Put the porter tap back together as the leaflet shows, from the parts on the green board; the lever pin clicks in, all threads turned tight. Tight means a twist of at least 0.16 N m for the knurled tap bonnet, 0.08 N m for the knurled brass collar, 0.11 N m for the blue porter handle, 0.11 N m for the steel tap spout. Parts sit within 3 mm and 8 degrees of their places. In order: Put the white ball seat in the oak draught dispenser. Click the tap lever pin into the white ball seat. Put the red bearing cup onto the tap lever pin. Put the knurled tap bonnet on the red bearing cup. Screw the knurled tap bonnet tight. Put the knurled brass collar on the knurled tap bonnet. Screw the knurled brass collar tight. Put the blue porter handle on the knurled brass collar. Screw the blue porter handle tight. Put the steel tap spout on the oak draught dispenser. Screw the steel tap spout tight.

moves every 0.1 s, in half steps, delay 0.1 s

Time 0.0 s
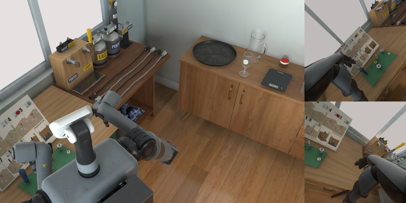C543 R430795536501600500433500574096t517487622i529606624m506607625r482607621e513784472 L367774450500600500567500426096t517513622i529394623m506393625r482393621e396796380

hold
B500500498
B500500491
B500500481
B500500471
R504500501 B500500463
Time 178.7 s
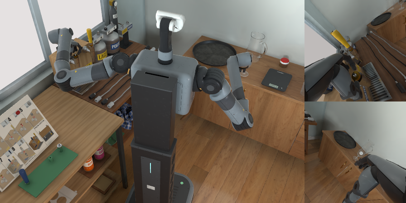C543 R628795625500600500533500594096t517487622i529606623m506607625r482607621e610784521 L377778656500600499468499405019t517479608i526430609m506457571r487460564e391742551

L499500497501400503500r500500502e508496460
L501500496502398501500m500500501
L503500497500398500500m500500501
L501500498500398500500
L501500498499396502500e488498549
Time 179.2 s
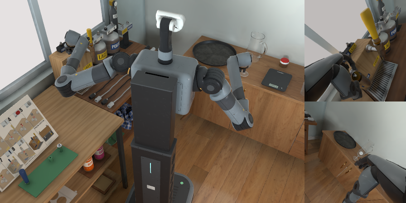C543 R628795624501600500533500594096t517487622i529606623m506607625r482607621e610784521 L377778654501600500566499425019t517478608i526429609m506456575r487460566e393745546

L503500499499398502500
L503500499499410502500
L501498498499428502500e494492564
L501498498497456501500
L501498498497484501500
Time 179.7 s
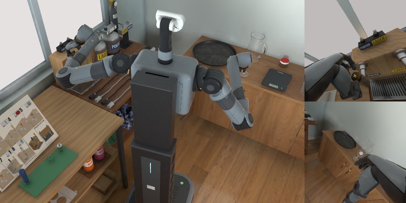C543 R628795625501600500533500594096t517487622i529606623m506607625r482607621e610784521 L378778654501600501599500486019t517478608i526429609m506456575r487460566e391744559

hold
hold
Lt500498500i500502500
Lt500495500i499505500
hold
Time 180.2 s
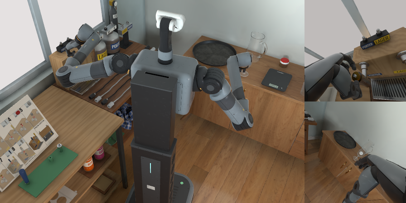C543 R628795625500600500533500594096t517487622i529606623m506607625r482607621e610784521 L378778654500600500599500489017t517477608i526431609m506456575r487460566e391744561

Li499505500
Lt500503500i499505500
Li499505500
Lt500500499i500501499
Lt501496499i500502498m500500498r500499498
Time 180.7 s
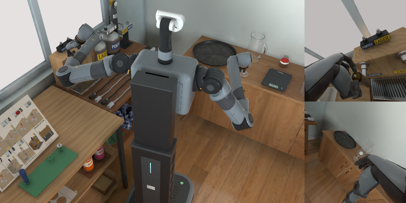C543 R627795625501600500533500594096t517487622i529606623m506607625r482607621e610784521 L378778654500600500599500489013t517477608i525438609m506456575r487460566e391744561

L500500500500502500500t500497499i500500499m500500497r500500497
L500502500500524500500t500497500i500502500m500500497r500500497
L497504501500554500500i500503499m500500497r500500497
L497506501500578500500i500504499m500500497r500500497e506502436
L497508501500594500500t500497499m500500497r500500497e514516433
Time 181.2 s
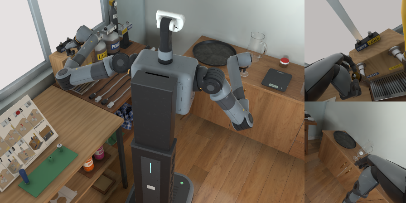C543 R628795625500600500533500594096t517487622i529606623m506607625r482607621e610784521 L377778654500600500593500462010t517473607i525437609m506456571r487460562e391744556

L497508501500602500500i499505498m500500497r500500497e519530441
L497510503501604498500t500496499i499506498m500500497e516520457
L497510503501602498500i500507497m500500497r500499498
L497510503500602500500t501495498m500500497
L497510503500604500500m500499498r500499498
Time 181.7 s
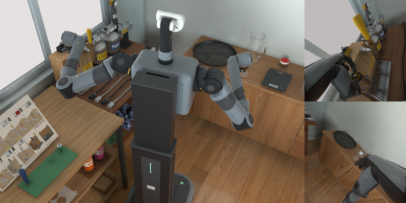C543 R628795624500600500533500594096t517487622i529606623m506607625r482607621e610784521 L377778655500600500523500403010t517473607i525437608m506456566r487459558e394747543

L499510504499604497500m500499498r500499499
L500510504499602497500r500499499
L500510504499602497500
L502510505498604499500
L502508505498604499500e493466593
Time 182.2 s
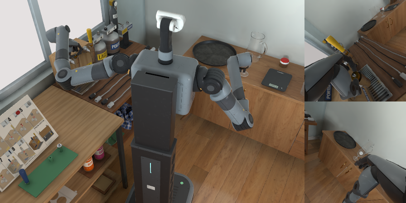C543 R628795624500600500533500594096t517487622i529606623m506607625r482607621e610784521 L378778655500600500433500426011t518473607i526436608m506455563r486458557e391744556

L501508503499590497500e498460582
L501508503499572497500
L501508503500544500500
hold
hold
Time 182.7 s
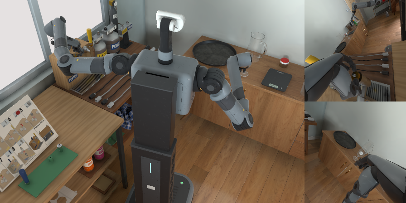C543 R628795625500600500533500594096t517487622i529606623m506607625r482607621e610784521 L378778656500600501402500481011t518473607i525436608m506455563r486458557e390737576

L499504502t499496499i499506498
L499502502t500499500i500502500
L499502502t500501500i500499500
L499502502498496499500t500502500
L499502502498472499500t500503500i500498500
L499502502500444500500t500503500i500498500
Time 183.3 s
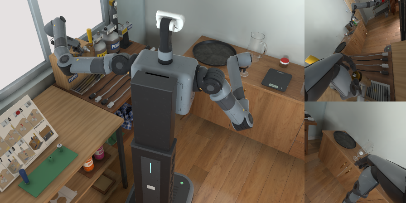C543 R628795625500600500533500594096t517487622i529606623m506607625r482607621e610784521 L378778656500600500402500480012t518474607i526435608m506455563r486458557e390737576

L497502497500420500500t500504500i500496500
L496498494500406500500e500518406
L497498497501398503500i500497500m500501502r500501502
L499498497501398503500t500500501m500500506r500501505
L499498497502398501500m500500506r500501505e517528430
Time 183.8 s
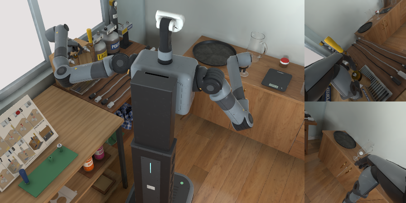C543 R627795624501600500533500594096t517487622i529606623m506607625r482607621e610784521 L377779656500600499442499418019t518479607i526431609m506456564r487458557e390741555

L499500497502398501500m500500506r500501506e525556454
L501500498502396501500m500500505r500501505
L501500498502396501500m500500505e512526490
L501500496500398500500m500500503r500500502
L503500499500398500500t499500500
